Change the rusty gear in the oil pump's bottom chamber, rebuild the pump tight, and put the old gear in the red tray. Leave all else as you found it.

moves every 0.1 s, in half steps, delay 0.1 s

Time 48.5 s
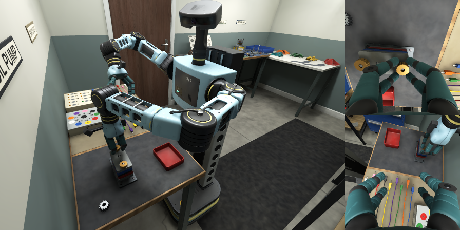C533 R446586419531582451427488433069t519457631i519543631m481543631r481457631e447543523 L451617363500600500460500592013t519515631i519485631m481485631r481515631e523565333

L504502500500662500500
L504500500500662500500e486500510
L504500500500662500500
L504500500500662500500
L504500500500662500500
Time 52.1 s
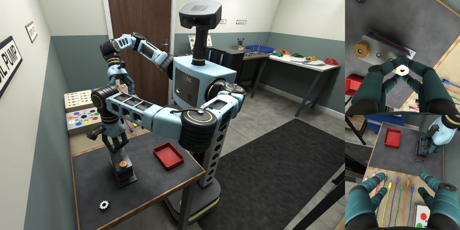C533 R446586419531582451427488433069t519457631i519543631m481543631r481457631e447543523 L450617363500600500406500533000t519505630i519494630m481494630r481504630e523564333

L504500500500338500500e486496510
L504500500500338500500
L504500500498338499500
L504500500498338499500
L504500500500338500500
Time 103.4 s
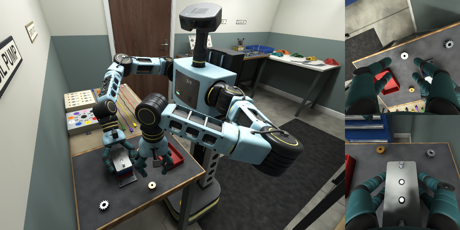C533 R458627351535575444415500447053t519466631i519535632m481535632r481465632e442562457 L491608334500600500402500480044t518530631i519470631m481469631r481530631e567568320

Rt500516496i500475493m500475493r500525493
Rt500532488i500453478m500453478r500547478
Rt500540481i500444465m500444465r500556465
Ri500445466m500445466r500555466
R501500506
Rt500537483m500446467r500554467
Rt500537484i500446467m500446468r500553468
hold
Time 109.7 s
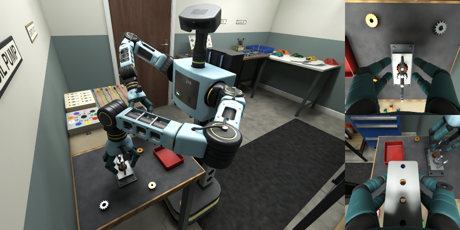C533 R471606401535575445416500446048t518469630i519533631m481532631r481468631e442542506 L461624346500600500415500447044t518530631i519470631m481469631r481530631e537571325

L503528502
hold
hold
L503502502500502500500
hold
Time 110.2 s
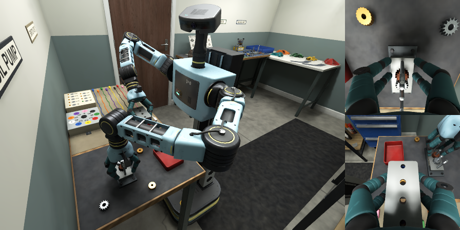C533 R471605401535575445416500446048t518469630i519533631m481532631r481468631e442542506 L461629346500600500415500447044t518530631i519470631m481469631r481530631e537572325

L503500502
hold
hold
Lm500515500r500485500
Lm500512502r500487501
Rt500535486i500447468m500448469 Lm500512501r500487501
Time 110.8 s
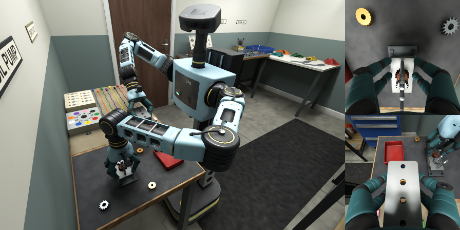C533 R471605401535575445416500446048t518469630i519533631m481532631r481468631e442542506 L461629346500600500415500447044t518530631i519470631m481477632r481522632e537572325

Lm500513500r500486499
Lm500514499r500485499
Lm500515498r500484497
Lm500516497r500484497
hold
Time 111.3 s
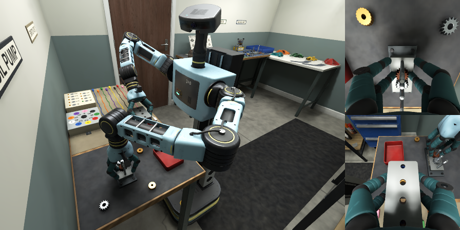C533 R471605401535575445416500446048t518469630i519533631m481532631r481468631e442542506 L461628347500600500415500447044t518530631i519470631m481479635r481520635e537572325

hold
L503494502
L503484502
L503470502
L505458503
L505440503
L504426500
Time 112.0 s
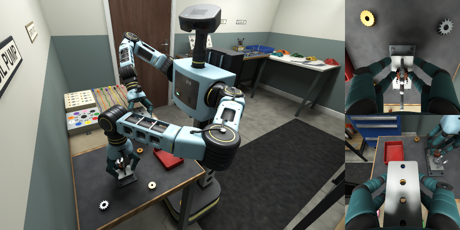C533 R471606401535575445416500446048t518469630i519533631m481532631r481468631e442542506 L461623347500600500415500447044t518530631i519470631m481479635r481520635e537570325

L508422495
L511430486
L518450471
L527472453
L540488430
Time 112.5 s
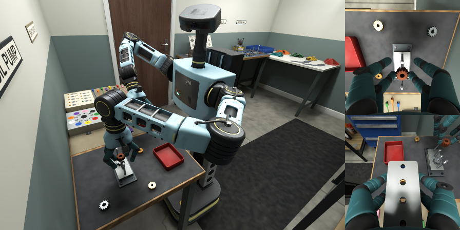C533 R471605401535575445416500446048t518469630i519533631m481532631r481468631e442542506 L462610344500600500415500447044t518530631i519470631m481479635r481520635e539566325

L548498414
L549506413
L545514422
L536522435
L530532450
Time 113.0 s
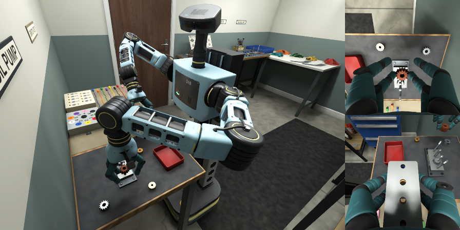C533 R471605401535575445416500446048t518469630i519533631m481532631r481468631e442542506 L470611328500600501415500447044t518530631i519470631m481479635r481520635e549567322

L524542463
L519554474
L514566483e490516501
L510576492
L506578499
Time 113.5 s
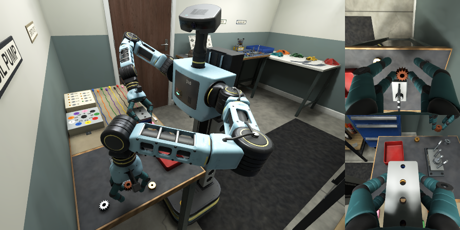C533 R471605401535575445416500446048t518469630i519533631m481532631r481468631e442542506 L474620320500600500415500447044t518530631i519470631m481479635r481520635e553570321

L505574503
L503558502
L505540503
L503522502
hold
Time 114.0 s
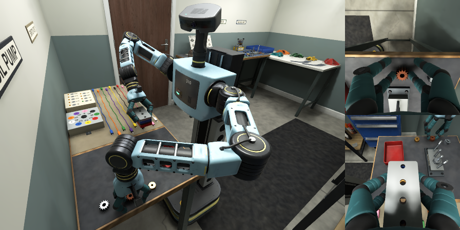C533 R471606401535575445416500446048t518469630i519533631m481532631r481468631e442542506 L474633320500600500415500447044t518530631i519470631m481479635r481520635e553574321

Ri499446468m499447468r499553469
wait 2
Lm500508498r500492498
Lm500501500r500501500
Lt500502500i500498500m500498500r500502500
Lt500505500i500495500m500496499r500504499
L503494502t500506500i500494500m500490497r500509497
L502484504t500502500i500498500m500486496r500514496
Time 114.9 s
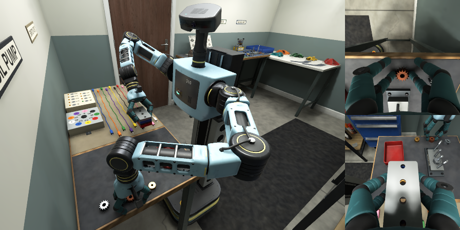C533 R471606401535575445416500446048t518469630i519533631m481532631r481468631e442542506 L474633320500600500415500447049t518533631i519468631m481476635r481523635e553574321

L502470504t500497500i500503500m500492497r500509497
L501462503t500495500m500498498r500503498
L496460500m500502499
L488464497500502500500i500502500m500503499r500498499
L482472495500504500500
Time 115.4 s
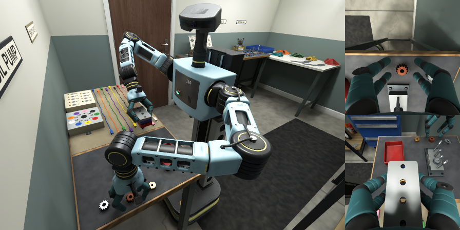C533 R471605401535575445416500446048t518469630i519533631m481532631r481468631e442542506 L473627320500600500415500447046t518531631i519469631m481468631r481532632e553572321

L474480493500504500500r500498500
L461488487500506500500m500501500r500499500
L449494484500508500500
L441498481499508502500
L440502483497508501500
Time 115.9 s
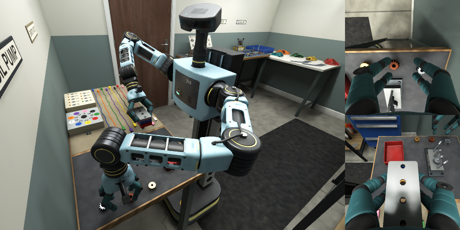C533 R471606401535575445416500446048t518469630i519533631m481532631r481468631e442542506 L464624316500600501413501451045t518530631i519470631m481470631r481530631e544571323

L446506484497508501500
L454510487
L468514491499504502500
L480516494499504502500
L494514498
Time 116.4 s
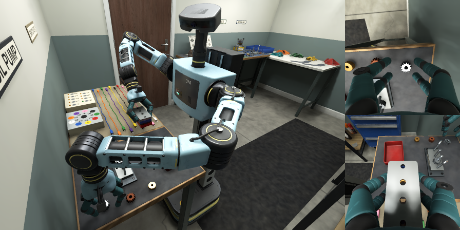C533 R471606401535575445416500446048t518469630i519533631m481532631r481468631e442542506 L455626313501600500411501454045t518530631i519470631m481470631r481530631e533571327

L500508500
hold
hold
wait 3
L505518503
L506536502
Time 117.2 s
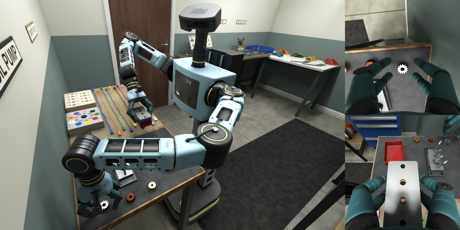C533 R471605401535575445416500446048t518469630i519533631m481532631r481468631e442542506 L454627313500600500410500455045t518530631i519470631m481470631r481530631e533572327

L506544502
L508538503
L507526504
hold
hold
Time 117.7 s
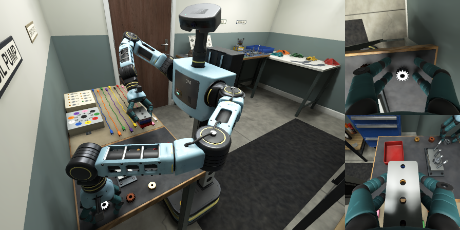C533 R471606401535575445416500446048t518469630i519533631m481532631r481468631e442542506 L454634312500600500410500455045t518530631i519470631m481470631r481530631e533575327

hold
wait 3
L502500504
hold
hold
Rt501535487i499446467m499447468r499553468
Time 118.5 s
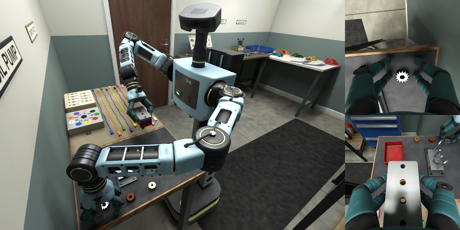C533 R471606401535575445416500446048t518469630i519533631m481532631r481468631e442542506 L454634312500600500411500455045t518530631i519470631m481470631r481530631e532575327

hold
hold
Ri499447468m499447468r499553469 Lm500514500r500485500
Rt499535487i499447468m499447468r499553469 Lm500512502r500487501
Ri499447468m499447468r499553469 Lm500512501r500487501
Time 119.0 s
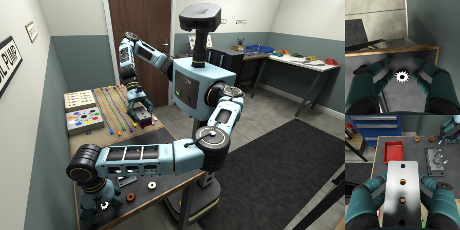C533 R471605401535575445416500446048t519469630i519533631m481532631r481468631e442542506 L454634312500600500410500455045t518530631i519470631m481477632r481522632e532575327

Lm500513500r500488500
Lm500514500r500487500
Ri499446467m499447468r499553468 Lm500514499r500486499
Lm500516497r500485498
hold
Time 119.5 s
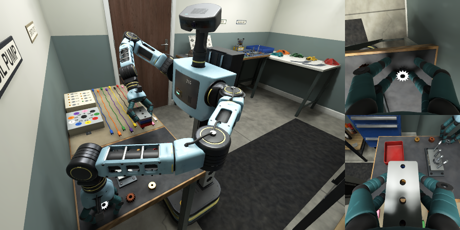C533 R471605401535575445416500446048t518469630i519533631m481532631r481468631e442542506 L454633312500600500411500455045t518530631i519470631m481480635r481521635e532575327

L505506503
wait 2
L505496503
L505482503
L505456503500498500500
L507432504500496500500
L507418504
L507416507500496500500
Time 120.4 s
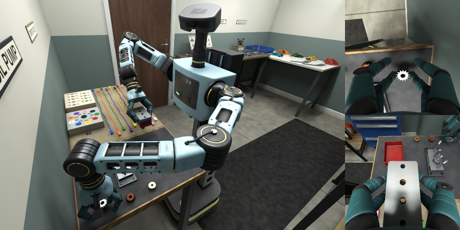C533 R471606401535575445416500446048t518469630i519533631m481532631r481468631e442542506 L454627312500600500411500454045t518530631i519470631m481480635r481522636e533571327

L507426512500496500500
L506436516
L507446526500496500500
L511456535
L512466544
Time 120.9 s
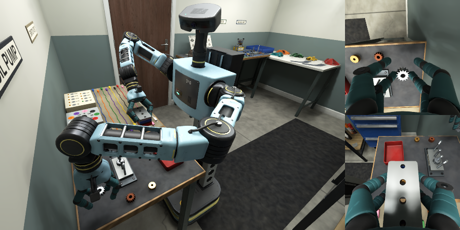C533 R471606401535575445416500446048t518469630i519533631m481532631r481468631e442542506 L454612315500600500412500452045t518530631i519470631m481480635r481522636e533566327

L514476552500496500500
L517486563
L519492578500496500500
L523496598500496500500
Ri499447467m499447467r499553468 L527500614501494498500
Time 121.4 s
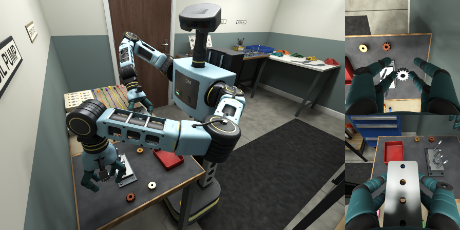C533 R471606401535575445416500446048t518469630i519533631m481532631r481468631e442542506 L457609328499600499413499450045t518530631i519470631m481480635r481522636e536565326

Ri499447467m499447467r499553468 L526502612501494498500e486498507
Ri499446467m499447467r499553468 L523508598503494499500
Ri499446467m499447467r499553468 L519518571
Ri499446467m499447467r499553468 L513530546
Ri499446467m499447467r499553468 L508534524
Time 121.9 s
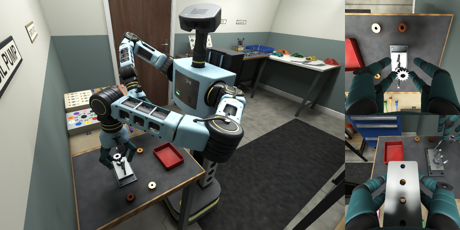C533 R471605401535575445416500446048t518469630i519533631m481532631r481468631e442542506 L460611346500600500415500447045t518530631i519470631m481480635r481522636e536565326

Ri499446467m499447467r499553468 L507532512
Ri499446467m499447467r499553468 L504520505
Ri499446467m499447467r499553468
Ri499446467m499447467r499553468
Ri499446467m499447467r499553468
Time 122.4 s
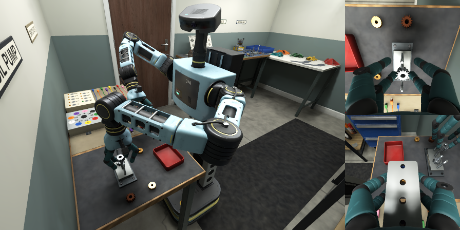C533 R471605401535575445416500446048t518469630i519533631m481532631r481468631e442542506 L460615347500600500415500447045t518530631i519470631m481480635r481522636e536567326

Ri499446467m499447467r499553468
Ri499446467m499447467r499553468
Ri499446467m499447467r499553468
Ri499446467m499447467r499553468
Ri499446467m499447467r499553468
Ri499446467m499447467r499553468
Ri499446467m499447467r499553468
Ri499446467m499447467r499553468
Ri499446467m499447467r499553468 L505502503
Ri499446467m499447467r499553468 L507506504
Ri499446467m499447467r499553468 L507514504
Ri499446467m499447467r499553468 L507518504
Ri499446467m499447467r499553468 L505520503
Ri499446467m499447467r499553468
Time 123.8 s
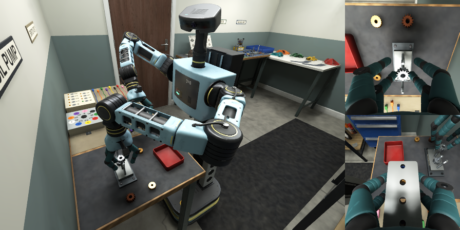C533 R471605401535575445416500446048t518469630i519533631m481532631r481468631e442542506 L461617347500600500415500447045t518530631i519470631m481480635r481522636e537568325

Ri499446467m499447467r499553468
Ri499446467m499447467r499553468
Ri499446467m499447467r499553468
Ri499446467m499447467r499553468
Ri499446467m499447467r499553468
Ri499446467m499447467r499553468 L505502503
Ri499446467m499447467r499553468 L505512503
Ri499446467m499447467r499553468 L505524503
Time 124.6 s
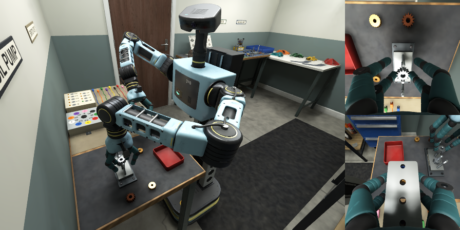C533 R471606401535575445416500446048t518469630i519533631m481532631r481468631e442542506 L461618347500600500415500447045t518530631i519470631m481481635r481522636e537568325

Ri499446467m499447467r499553468 L503532502
Ri499446467m499447467r499553468 L503534502
Ri499446467m499447467r499553468 L503532502
Ri499446467m499447467r499553468 L503528502
Ri499446467m499447467r499553468 L503526502
